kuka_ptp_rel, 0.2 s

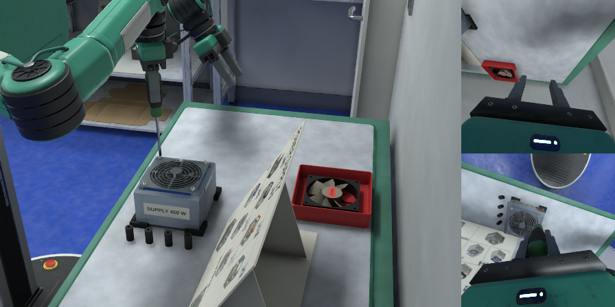R joints 93 33 -81 121 -82 98 -119, 450 -83 268, 1 0 -100, -46 89 0, 29. L joints 93 51 -98 128 54 -75 79, 563 183 202, 57 -5 -82, 8 100 0, 50. Torso joints 678. Base. Camera 859 -1146 795, -19 84 -52, 98 22 0

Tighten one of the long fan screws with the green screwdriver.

R: PTP_REL {A1 -0.27, A2 0.06, A3 0.32, A4 0.01, A5 -0.12, A6 0.19, A7 -17.16}
R: GRIP(0.0)
L: PTP_REL {A1 0.07, A2 0.00, A3 0.05, A4 0.02, A5 0.10, A6 -0.06, A7 -0.03}
